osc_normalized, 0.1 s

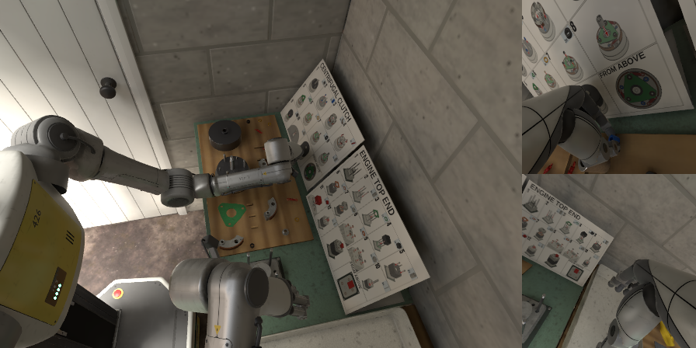R 554 -97 344, 0 0 -100, 100 0 0, 104, tips 9 -10 133, 25 112 135, 7 113 135, -11 113 131. L 694 478 29, -11 13 -98, -73 -68 0, 0, tips 17 -38 134, 18 -62 135, 7 -47 76, -11 -44 68. Base. Camera 511 -262 1041, 6 57 -82, 100 -7 2

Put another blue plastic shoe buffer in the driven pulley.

[0.000, 0.000, 0.000, 0.000, 0.000, 0.000, -1.00, 0.000, 0.000, 0.000, 0.000, 0.000, 0.000, 0.000, 0.000, 0.000, 0.000, 0.000, 0.000, -0.001, -0.002, 0.095, 0.000, 0.000, 0.000, 1.00, 0.000, 0.000, 0.000, 0.000, 0.000, 0.000, 0.000, 0.000, 0.000, 0.000, 0.000, 0.000, 0.000, 0.000, 0.000]
